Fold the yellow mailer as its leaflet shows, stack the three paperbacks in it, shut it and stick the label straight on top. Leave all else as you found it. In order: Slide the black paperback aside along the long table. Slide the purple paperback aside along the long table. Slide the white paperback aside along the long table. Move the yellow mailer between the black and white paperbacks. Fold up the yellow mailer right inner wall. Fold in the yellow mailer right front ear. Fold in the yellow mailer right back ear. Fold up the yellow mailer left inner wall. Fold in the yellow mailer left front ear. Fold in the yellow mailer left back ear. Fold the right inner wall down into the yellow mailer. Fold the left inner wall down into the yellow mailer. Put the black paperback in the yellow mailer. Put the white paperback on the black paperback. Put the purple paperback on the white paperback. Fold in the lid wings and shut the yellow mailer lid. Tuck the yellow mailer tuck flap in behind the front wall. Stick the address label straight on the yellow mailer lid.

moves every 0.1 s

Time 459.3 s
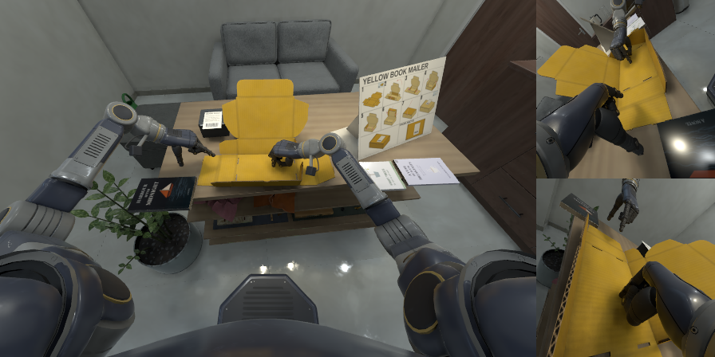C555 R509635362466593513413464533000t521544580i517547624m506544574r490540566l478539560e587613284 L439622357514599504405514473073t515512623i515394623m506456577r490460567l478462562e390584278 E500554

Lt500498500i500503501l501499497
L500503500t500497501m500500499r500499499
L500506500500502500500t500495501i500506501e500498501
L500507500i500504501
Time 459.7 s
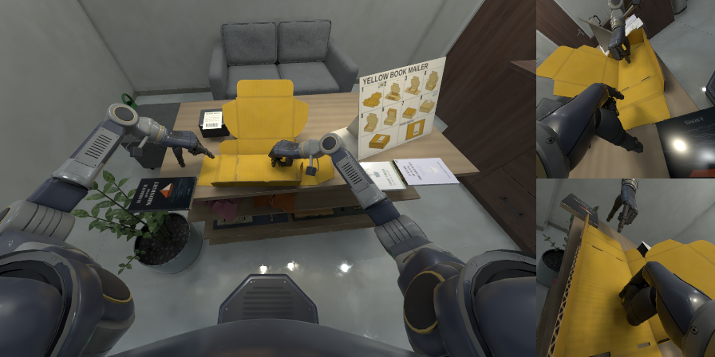C555 R509635362466593513413464533000t521544580i517548624m506544574r490540566l478539560e587613284 L439623357514599504404514475065t515508624i515400625m506456575r490460566l479461560e390584278 E500554

L500507501499502501500t500497501i500504501
L499508501499502501500t500497501i500504501
L500508500t500489502i500512502m500500498r500500498l500500498
L500508500500501501500t500497500i500504500m500500499r500501500l500501500
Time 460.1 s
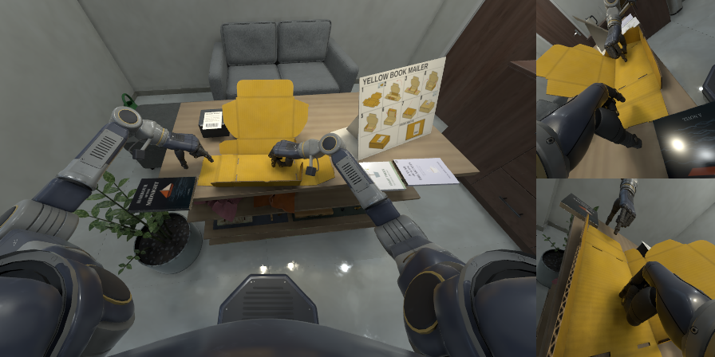C555 R509635362466593513413464533000t521544580i517548624m506544574r490540566l478539560e587613284 L439626357513599503404513477057t515503625i515406626m506456574r490460565l479460559e391585279 E500554

L500507501t500498499i500501499r500500501
L501507501t500500499i500499499m500500501r500500501l500500501
L501507501500500501500t500497499i500503499
Ri498507502 L500506501t500497500i500504497
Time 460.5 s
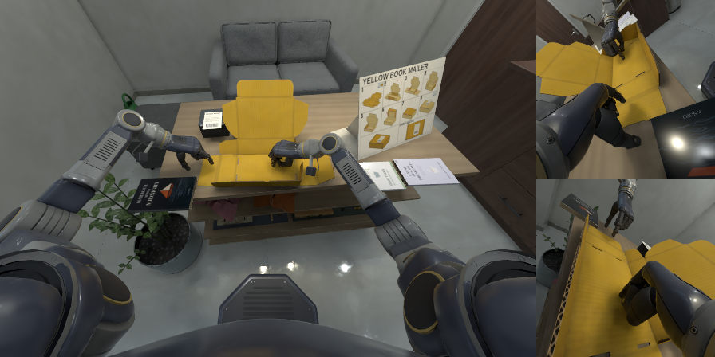C555 R509635362466593513413464533000t521544580i517548624m506544574r490540566l478539560e587613284 L439630357511599503403512478051t515499624i515410625m506456574r490460566l478461560e391586279 E500554

L500506500499500501500t500497499i500505494
L500506500499500501500t500495496i500504492
L501505501t500495494i500504492
L501505501500500501500t500494491i500504492
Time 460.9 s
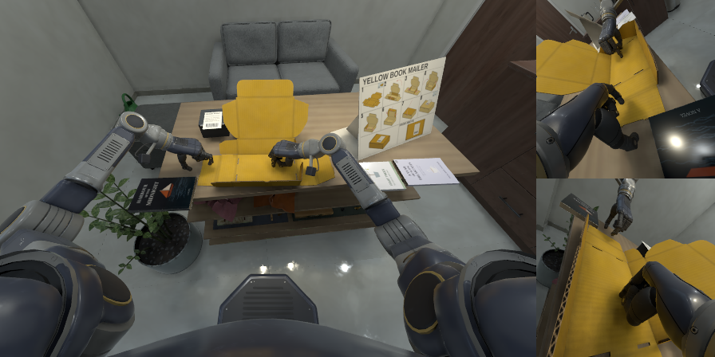C555 R509635362466593513413464533000t521544580i517548624m506544574r490540566l478539560e587613284 L439631357510599502403511477042t515493621i515416616m506456574r490460566l478461560e392587279 E500554

Ri498508502 L500505501i500505493
L500504501t500495491i500504494
L500504501500500501500t500495492
L500504500
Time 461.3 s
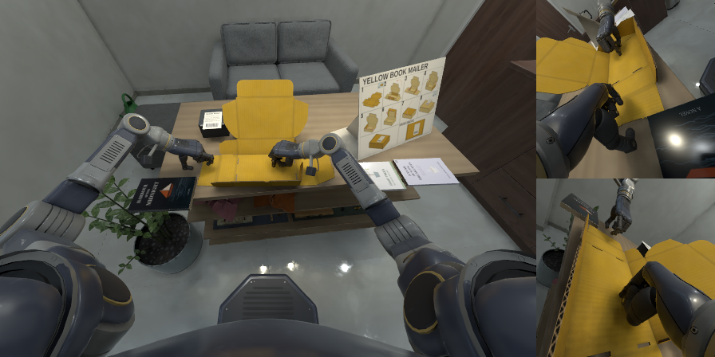C555 R509635362466593513413464533000t521544580i517548624m506544574r490540566l478539560e587613284 L439633357509600502403509477032t515486609i516422608m506456574r490460566l478461560e392587279 E500554

L501504500t500497501i501504499m500500499r500500499l500500499
L501508501499500501500t500501501i500500499m500501500
Ri498509502 L501513501t501499499i500499500r500500501l501500500
L501513501t501500497m500500501r500500501
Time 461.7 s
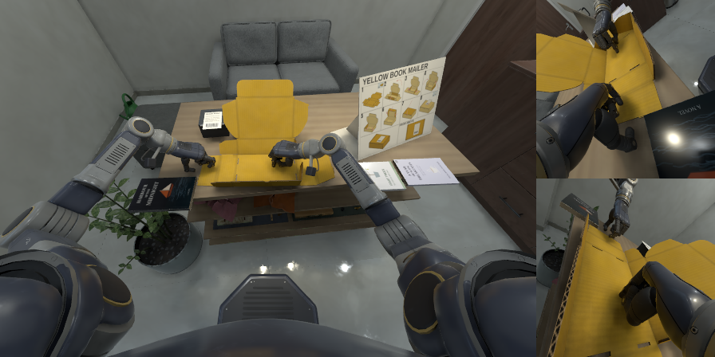C555 R509635362466593513413464533000t521544580i517547624m506544574r490540566l478539560e587613284 L440637356508600501403508477030t516484608i516422607m506457574r490460566l479461560e393588279 E500554

L502509501e500501500
L505506500t500500499
L508504500
L511503500
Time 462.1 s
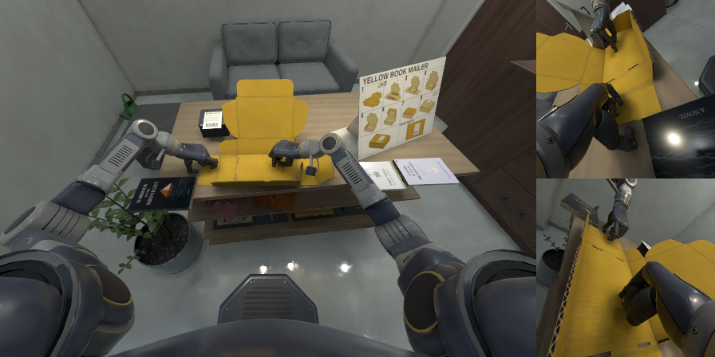C555 R509635362466593513413464533000t521544580i517547624m506544574r490540566l478539560e587613284 L442639357508600501403508477030t516484607i516422608m506456575r490460566l479461560e393589280 E500554

L512503500
L509501500500500499500
L505497500500500498500
Ri498510502 L504493500501500496500
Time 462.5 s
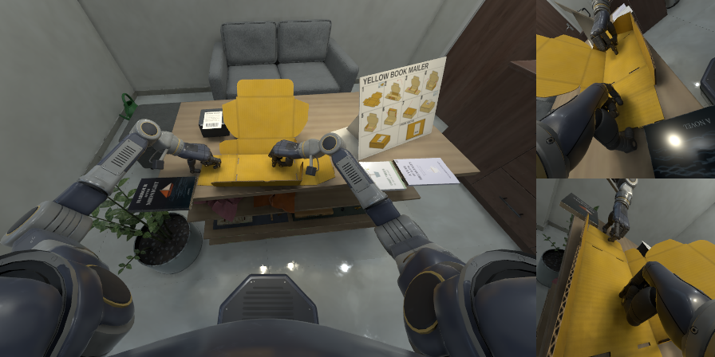C555 R509635362466593513413464533000t521544580i517547624m506544574r490540566l478539560e587613284 L445638356509600502403509477031t515485607i516422608m506456575r490460566l479461560e394589280 E500554

L504489500501500495500
L506486501500500500500t501498499
L510486501498500506500
L514486501497500511500e499478514
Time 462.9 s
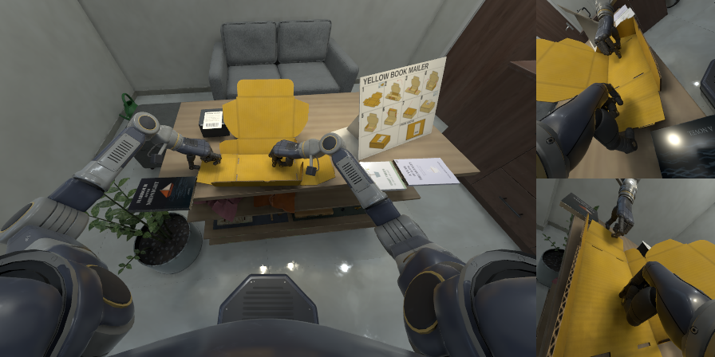C555 R510635362467593513413464533000t521544580i517547624m506544574r490540566l478539560e587613284 L446632357505600501403505477032t516486608i516422608m506456575r490460566l479461560e394587281 E500554

Ri498511502 L518486501497500513500t501497499e501474518
Ri498512502 L521488501497500513500t501496498e506476521
Ri498512503 L522492500497500513500e509478521
Ri498513503 L523496500497500512500t501495498
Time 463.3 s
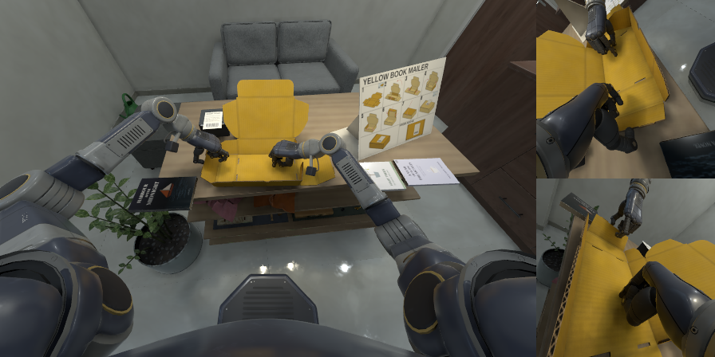C555 R510635362467593513413464533000t521544580i517547624m506544574r490540566l478539560e587613284 L452627357484599497404484477031t516485607i516422608m506456575r490460566l479461560e395576289 E500554

Ri497514503 L521499500497500510500
Ri497515503 L516502500498501506500
Ri497515503
Ri497515503 L497502500500500496500
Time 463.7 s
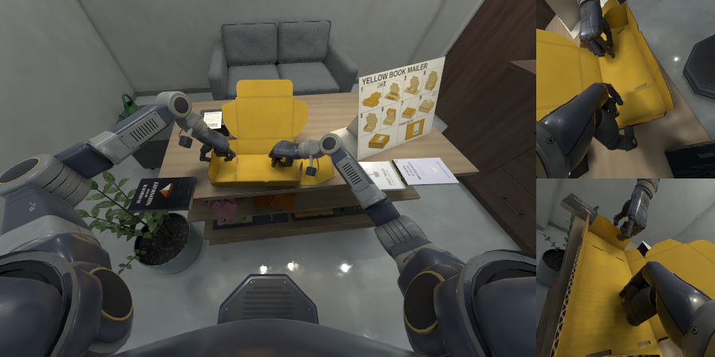C555 R509635362466593513413464533000t521544580i517549625m506544574r490540566l478539560e587613284 L456625357476597495406475478028t516482606i516422608m506456575r490460566l479461560e398571295 E500554

L488498500502500490500
L478493500503500485500
L470488500503499483500t500501500
L477479497503498486500t499502501e485507477
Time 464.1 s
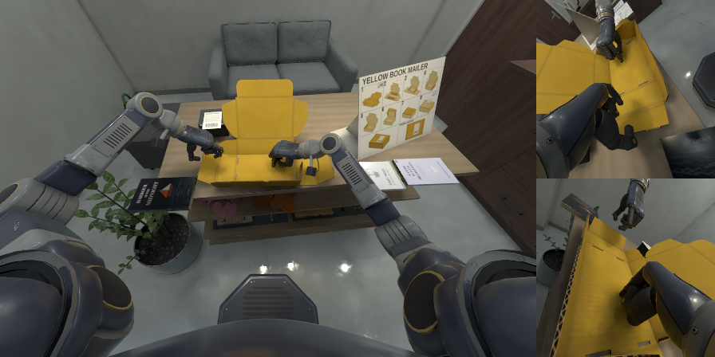C555 R509635361466593513413464533000t521544580i517549625m506544574r490540566l478539560e587613284 L448622356495600499403495477027t517481606i516422608m506456575r490460566l479461560e393578286 E500554

L492468492503498491500t499502501e487495484
L506472480504494490500e485505472
L513487464506488483500t500501500e483528448
L515496455507486479500
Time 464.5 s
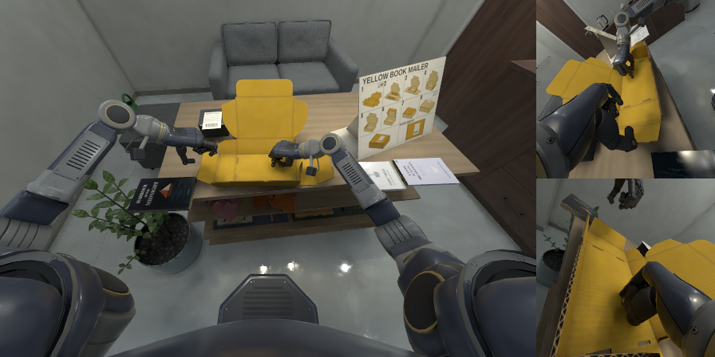C555 R509635361466593513413464533000t521544580i517550625m506544574r490540566l478539560e587613284 L451611344518598509408520465030t516484607i516422608m506456575r490460566l479461560e385582271 E500554

L516498455507487480500
L515499463507488483500
L512500470505490485500e517535446
L508500482503495490500
